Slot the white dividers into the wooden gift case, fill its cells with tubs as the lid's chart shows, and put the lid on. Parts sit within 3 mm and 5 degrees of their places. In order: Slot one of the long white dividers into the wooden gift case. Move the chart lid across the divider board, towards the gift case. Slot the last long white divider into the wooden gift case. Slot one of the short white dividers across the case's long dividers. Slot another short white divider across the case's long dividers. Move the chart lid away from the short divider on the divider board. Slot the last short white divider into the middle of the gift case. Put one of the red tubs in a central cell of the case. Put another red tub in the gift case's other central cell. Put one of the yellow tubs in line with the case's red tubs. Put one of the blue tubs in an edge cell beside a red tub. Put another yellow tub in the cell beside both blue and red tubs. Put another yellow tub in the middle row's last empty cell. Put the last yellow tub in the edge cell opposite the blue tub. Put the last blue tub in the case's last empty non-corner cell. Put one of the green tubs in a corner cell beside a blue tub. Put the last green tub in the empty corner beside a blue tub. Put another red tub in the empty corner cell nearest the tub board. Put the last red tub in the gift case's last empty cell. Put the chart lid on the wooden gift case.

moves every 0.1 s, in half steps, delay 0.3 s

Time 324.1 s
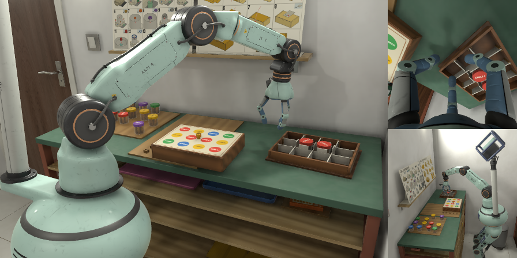C522 R566605524493600501595507470055t500464646i531518646m469518647e501517481

R408494554
R406494555502500499500
R408496554
R408496554
R406498555
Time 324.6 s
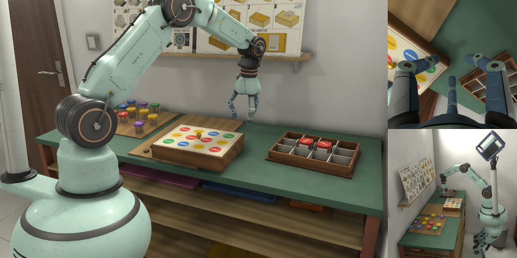C522 R541603539493600502595507471055t500464646i531518646m469518647e486505486

R406500555
R408502554503500500500
R408500554
R408502551
R408504554
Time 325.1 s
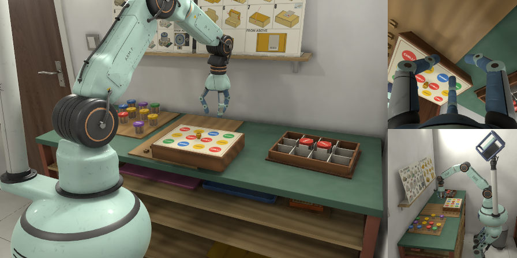C522 R515602554494600502595507471055t500464646i531518646m469518646e473499491

R406504555502500499500
R408504554
R408506554
R409508553
R408508554
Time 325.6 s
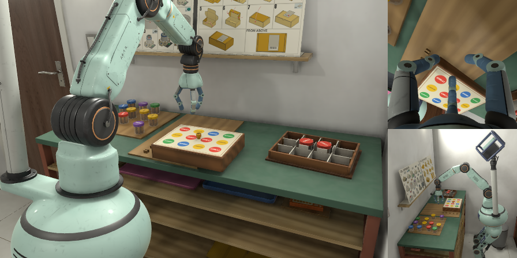C522 R490603568495600504595506471055t500464646i531518646m469518647e462498496

R406506555503500500500
R408506554
R413508550502500499500
R425512543
R444516532
